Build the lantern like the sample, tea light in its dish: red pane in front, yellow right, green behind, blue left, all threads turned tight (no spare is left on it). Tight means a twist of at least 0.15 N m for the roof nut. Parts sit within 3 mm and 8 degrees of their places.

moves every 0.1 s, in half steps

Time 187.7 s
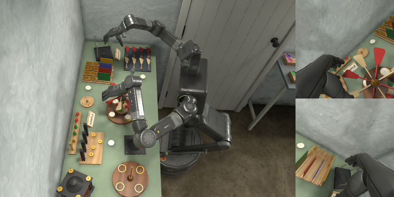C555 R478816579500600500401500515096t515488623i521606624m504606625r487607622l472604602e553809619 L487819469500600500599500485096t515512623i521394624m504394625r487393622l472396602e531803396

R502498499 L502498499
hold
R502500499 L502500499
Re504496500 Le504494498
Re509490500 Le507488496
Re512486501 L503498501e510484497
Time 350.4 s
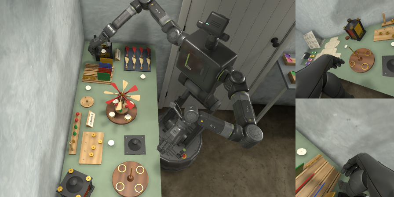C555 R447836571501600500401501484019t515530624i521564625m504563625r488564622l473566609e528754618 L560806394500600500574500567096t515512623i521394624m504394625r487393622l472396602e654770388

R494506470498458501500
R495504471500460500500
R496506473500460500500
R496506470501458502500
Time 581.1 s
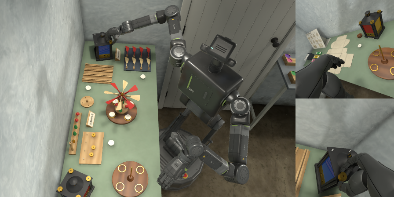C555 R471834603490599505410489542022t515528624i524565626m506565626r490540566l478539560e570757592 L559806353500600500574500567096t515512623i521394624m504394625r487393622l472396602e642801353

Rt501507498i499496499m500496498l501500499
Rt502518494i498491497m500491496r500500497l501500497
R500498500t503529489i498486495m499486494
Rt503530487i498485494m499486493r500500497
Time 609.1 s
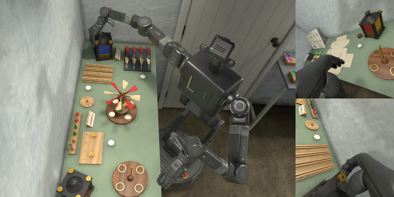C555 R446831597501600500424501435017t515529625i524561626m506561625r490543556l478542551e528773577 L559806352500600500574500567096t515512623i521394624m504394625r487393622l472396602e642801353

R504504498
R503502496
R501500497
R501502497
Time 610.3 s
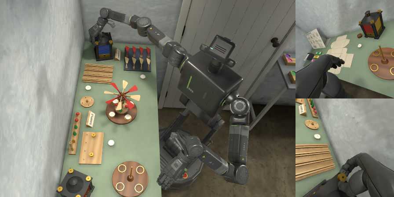C555 R446833597501600500424501435017t515529624i524561626m507561625r490543556l478542551e527773577 L559806352500600500574500567096t515512623i521394624m504394625r487393622l472396602e642801353

R504500500500516500500t501507499i499495499m500498500
R504498500500530500500t500501500i500499500m500499500
R505498502501538502500t500501500
R504498500503540501500i500499500
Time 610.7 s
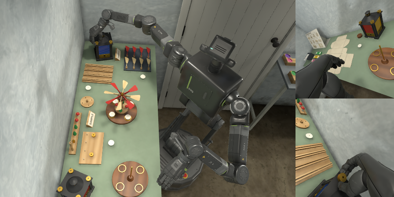C555 R446833597500600500412500452019t514528625i524562626m507561626r490543556l478542551e534773581 L559806352500600500574500567096t515512623i521394624m504394625r487393622l472396602e642801353

R504498500502552499500m500499499
R504498498500564500500
R504498498501568502500i499498499m500498499
R504498498501566502500m500497499
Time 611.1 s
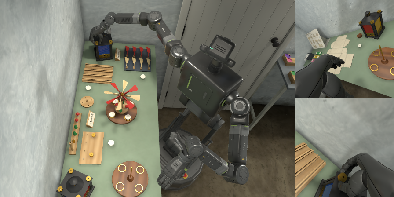C555 R446833597501600501400501492020t514528625i524562626m507562626r490543556l478542551e544767586 L559806352500600500574500567096t515512623i521394624m504394625r487393622l472396602e642801353

R504498498500560500500t501502499i499497499
R503498496500556500500
R501498497500556500500t502502499i499496499m499496499
R501498497500558500500m499495499
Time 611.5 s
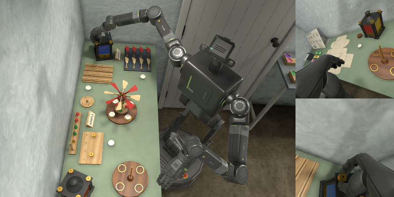C555 R446833597501600500405501531019t514528624i524562626m507562626r490543556l478542551e543757585 L559806352500600500574500567096t515512623i521394624m504394625r487393622l472396602e642801353

R503498496500564500500t501504499i499495498m499497499r500498510l501497508
R503498496500572500500t501509498i499493498m500496498r500498508l501497507e473494487
R502498495500586500500t501514497i499491497m500494497r500499503l501499503
R502498495500598500500t501510498i499493498m500495498
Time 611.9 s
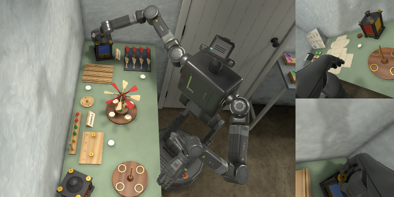C555 R447833597500600499434501575017t514529624i524561626m506562625r490541562l479539557e538755583 L559806352500600500574500567096t515512623i521394624m504394625r487393622l472396602e642801353

R500496496502602499500t501503500i500498500m500498500r500500498l500500498
R500498496502592499500t501498500i500501500m499500500
R500498496502520499500t501498500i500502500m500501500
R503498496502440499500t501497500i499503500m500502500
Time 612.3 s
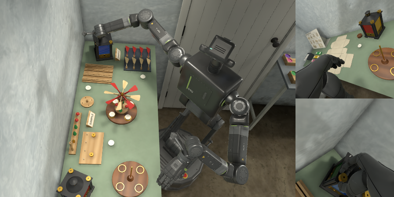C555 R446833597500600500464500593021t514527624i524563626m506563626r490541561l479539555e529759578 L559807352500600500574500567096t515512623i521394624m504394625r487393622l472396602e642801353

R506496499500396500500t500497500i499503500m500502500e563466533
R506496499500392500500t500497500i500504500m500503500
R504496498500406500500t500499500
R499498498500422500500t500501500
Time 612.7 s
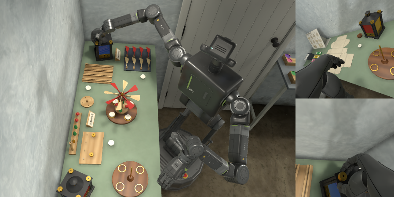C555 R447833597501600500413500549027t514524624i524567626m506566626r490541561l479539555e540754583 L559806352500600500574500567096t515512623i521394624m504394625r487393622l472396602e642801353

R497496499498432501500
R500496500500436500500i500502500m500502500r500500502l500500501
R500496500501436502500t501500500l500500502
R502498499501436502500t501501500i500496499m500498499r500500505l500500504
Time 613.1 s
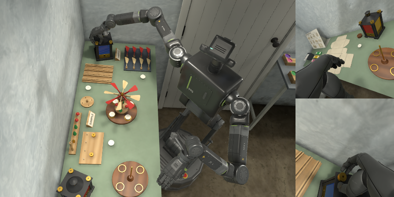C555 R447833598500600500400500506028t515526624i524569626m506568626r490541563l478539557e544759586 L559806352500600500574500567096t515512623i521394624m504394625r487393622l472396602e642801353

R502498499500432500500t501505500i500493499m500494499
R501498497500424500500
R500498496500422500500t500504500i500499500
R500500496500424500500t500503499i499497499
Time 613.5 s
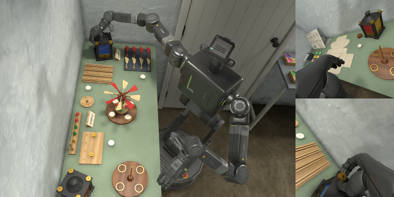C555 R447833598500600499410500457020t515529624i524565626m506563625r490541566l478539560e540771584 L559806353500600500574500567096t515512623i521394624m504394625r487393622l472396602e642801353

R501498497503440501500t501515495i498492497m500494497r500500497l501500498
R501496497503490501500t502525490i498486495m500489494
R504496498502538499500t501518494i499490497m500493497l501500497
R504494498500566500500t502520493i499489497m499493497r500500497l501500497
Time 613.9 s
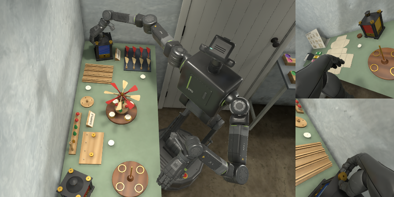C555 R447834598501600500410501457016t514532623i524563625m507562624r490540563l479539557e536772583 L559806352500600500574500567096t515512623i521394624m504394625r487393622l472396602e642801353

R504492498501576502500t503518494
R501492497501576502500t504520493i498488496m499491496r500500497l500500498
R500494496501572502500t504521492i497487496m500490496r499500497l500500498
R500494496500566500500t504523492i497486496m500489496l500500498
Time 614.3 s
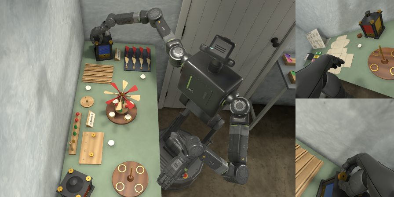C555 R447834598500600500400500501015t515532623i524563625m506561624r490540560l479539555e544762586 L559806352500600500574500567096t515512623i521394624m504394625r487393622l472396602e642801353

R500494496500562500500t503522492m500490496r500501497l500501498e487450488
R500494496500562500500t503520493i498487496m500491497l500501498
R500494496498564501500t503517494i498490496m500493497r500501498
R500496496498570501500t503513496i499492497m500495498l500501499
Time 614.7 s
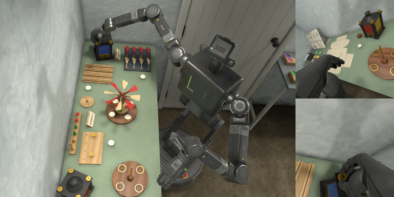C555 R447834597501600500412501548016t514531624i524563625m506561625r490541557l479540552e541753584 L559806352500600500574500567096t515512623i521394624m504394625r487393622l472396602e642801353

R500494496500586500500t503510497i499493498m500496498r499501499l500501499e468508485
R500494496500600500500t502507498i499495499m500497499r500501499
R497494495501612502500t500502500i499498500m500499500r501500500
R498494496500598500500t499500500i499500500m500500499r500499501l500499501
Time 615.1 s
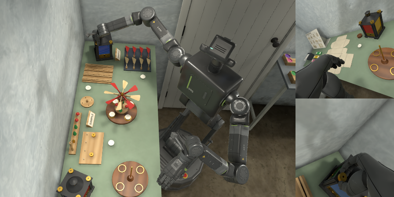C555 R447833597500600500462500593018t513529624i524563626m506562625r491542557l478541551e532756580 L559806352500600500574500567096t515512623i521394624m504394625r487393622l472396602e642801353

R500496496502520499500t501500500i500502500m500501500
R501496497499438498500t502499500i500503500m500501500
R504496500500394500500i500503500m500501500e563464531
R506496499500392500500t501497500i500504500m500503500
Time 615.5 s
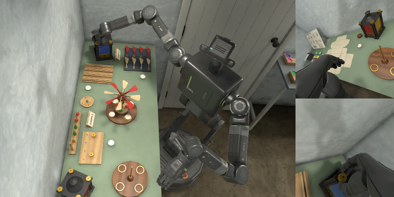C555 R447833597500600501430500571022t514528624i523566626m506564625r490541558l478540552e535754581 L559806352500600500574500567096t515512623i521394624m504394625r487393622l472396602e642801353

R504498498500408500500t500497499m500504499
R500498500500422500500t500498499
R498498501500434500500r500500501l501500501
R500496500500438500500t500500501m500501501r500500504
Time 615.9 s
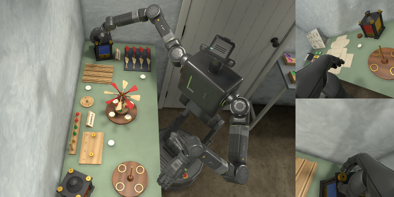C555 R447833597501600500403501526028t515526623i524568626m506568624r490541558l478540553e542754584 L559806352500600500574500567096t515512623i521394624m504394625r487393622l472396602e642801353

R502496499500436500500r500499504l501499505
R502498499500434500500r500498503
R501498497500428500500r500499503
R500498496500424500500t501503500i500497500m500497500r500500504l500500503
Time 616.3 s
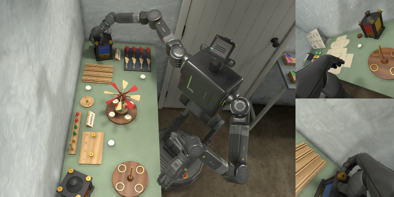C555 R447833598501600500402501479028t514526625i524568626m506568626r490539563l479539557e543765586 L559806353500600500574500567096t515512623i521394624m504394625r487393622l472396602e642801353

R498498496501422502500t501506500i500494500m500495500r500501504
R498500496501426502500m500495500l500500502
R500496496501438502500t500506499i500497499m500497499r500501501
R501494497500466500500t501515495i499493497m500494497r500501498l500500498
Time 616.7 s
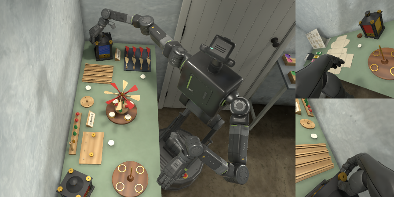C555 R446834597499600500422499438019t516530625i524564626m506563625r490540566l479539560e531772580 L559806352500600500574500567096t515512623i521394624m504394625r487393622l472396602e642801353

R502494499t502524491i498489496m500491495r500500497l501500497
Rt501521492m500492496r500500497
Rt501523491i498488496m499491496r500500497l501501497
Rt501522492m499491497r500500497
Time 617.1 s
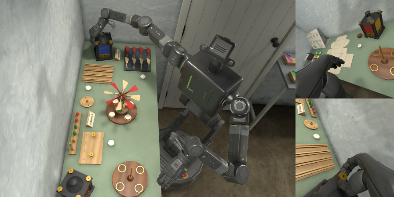C555 R447834598500600499423500437016t516532624i524564625m506562624r490540562l479540556e529773578 L559806352500600500574500567096t515512623i521394624m504394625r487393622l472396602e642801353

R501496497502522499500r500500497l500500498
R501496497502548499500t501521492m500492497r500500497l500500498
R504494498503566501500t501519493i499490497m500494498l500500498
R502494499501574502500t501517494r500501497l500501498
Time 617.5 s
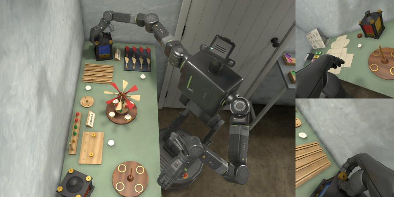C555 R447834597501600500406501465016t515532624i524564625m506562625r490540559l479540553e538770584 L559806352500600500574500567096t515512623i521394624m504394625r487393622l472396602e642801353

R501494497501576502500i499491498m500494498l500501498
R501494497501574502500t501515495m500495498
R500494496501568502500t501514495i498492498r499501498l500501499
R500494496498564501500t501513496l500501499
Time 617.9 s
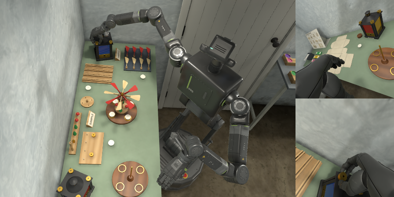C555 R447834597500600501401500514016t515532624i524564625m506562625r490542557l478541551e543758586 L559806352500600500574500567096t515512623i521394624m504394625r487393622l472396602e642801353

R498494496498562501500t501512496i498493498m500496498
R501496497498562501500r500502499
R501496497500564500500
R501496497500576500500t502513496r500501500e473502487
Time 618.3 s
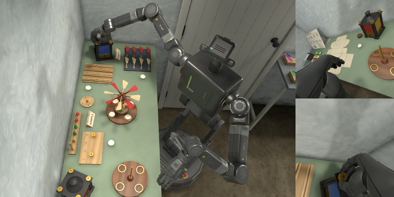C555 R447834597500600500416500554017t514532624i524564625m506562625r490543556l478542551e539750582 L559806352500600500574500567096t515512623i521394624m504394625r487393622l472396602e642801353

R499494498500592500500t503514496i499493498
R499494498500606500500t501507498i499496499m500498499
R499494498500614500500t501500500i500501500m500500501
R501494497500560500500t500499500m500501500
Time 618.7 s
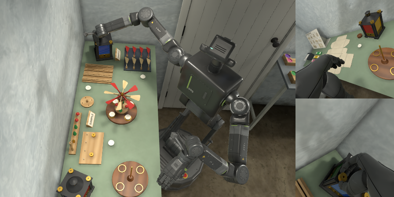C555 R446833597500600500471500596019t513530624i524564625m506563625r490543556l478542551e529755578 L559806352500600500574500567096t515512623i521394624m504394625r487393622l472396602e642801353

R501496497500474500500t501499500i500502500m500502500
R504496500500408500500t501498500i500503500m500502499e552466528
R506498499500388500500t501497500i500504500m500503500
R504498500500398500500m500503500
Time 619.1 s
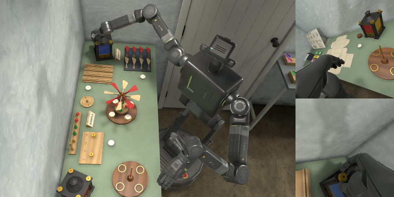C555 R447833597501600500423500564025t514527624i524568625m506566625r490543556l478542551e536751581 L559806352500600500574500567096t515512623i521394624m504394625r487393622l472396602e642801353

R503498501500416500500i500501500m500501500r500500501l500500501
R500498500500430500500m500501500r500499502l500498504
R500496500500438500500t501499500r500498506l500499503
R500496500501440502500m501501500r500499504l501498505
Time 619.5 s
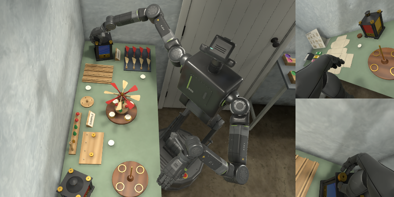C555 R447833597501600500402501521027t514526624i524568625m506568625r490541560l478540554e541753584 L559806352500600500574500567096t515512623i521394624m504394625r487393622l472396602e642801353

R500496500501438502500r500497504l500500503
R502498499500434500500t500504500i500496500m501496500r500499505l501499505
R501500497499426498500i500495500
R500500496500422500500t500504500i500495500m500496500
